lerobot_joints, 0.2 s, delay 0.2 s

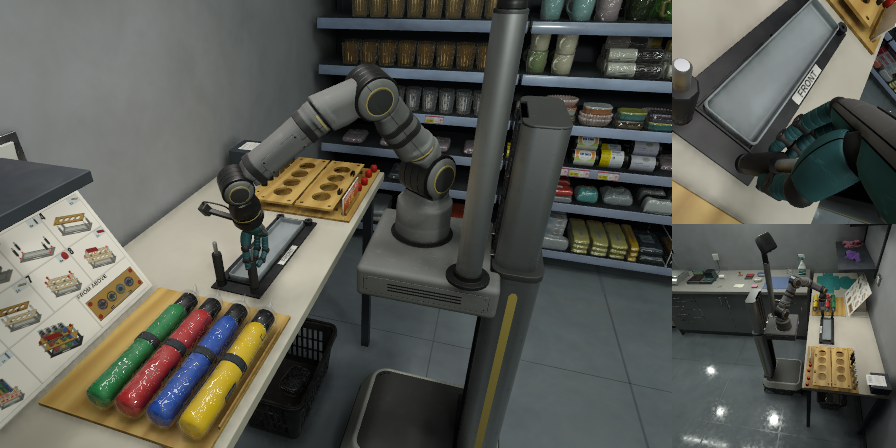R joints -54 32 -18 96 -3 65 135, 403 237 938, 4 33 -94, -9 -94 -34, 18, tips 13 24 104, 19 54 105, 4 53 105. Torso joints 580. Base. Camera -43 964 1524, 28 -82 -51, -95 -31 -2
{"j1.pos": -54.1, "j2.pos": 31.7, "j3.pos": -18.3, "j4.pos": 96.2, "j5.pos": -3.5, "j6.pos": 65.2, "j7.pos": 135.1, "grip.pos": 22, "thumb_x.pos": 13.2, "thumb_y.pos": 23.5, "thumb_z.pos": 104.2, "index_x.pos": 18.9, "index_y.pos": 54.2, "index_z.pos": 105.2, "middle_x.pos": 3.8, "middle_y.pos": 53.3, "middle_z.pos": 104.5, "t1.pos": 579.8, "forward.pos": 0.0, "left.pos": 0.0, "turn_left.pos": 0.0}

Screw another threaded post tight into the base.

{"j1.pos": -54.0, "j2.pos": 32.8, "j3.pos": -18.9, "j4.pos": 94.6, "j5.pos": -1.3, "j6.pos": 67.0, "j7.pos": 139.5, "grip.pos": 3, "thumb_x.pos": 18.1, "thumb_y.pos": 46.0, "thumb_z.pos": 96.1, "index_x.pos": 17.2, "index_y.pos": 38.6, "index_z.pos": 99.3, "middle_x.pos": 4.2, "middle_y.pos": 46.8, "middle_z.pos": 102.3, "t1.pos": 579.8, "forward.pos": 0.1, "left.pos": 0.0, "turn_left.pos": 0.0}
